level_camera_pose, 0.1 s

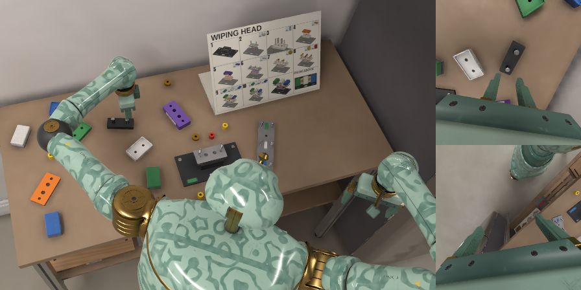R 509 1198 528, 0 100 0, -95 0 30, 110. L -171 1417 939, 1 100 1, -25 -1 97, 34. Base. Camera 1506, 8 86 50, 100 -9 0
R627800382500600500405500530110 L457854485501600501475499597034 B500500500

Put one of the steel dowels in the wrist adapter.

L457859484501600500475500597034
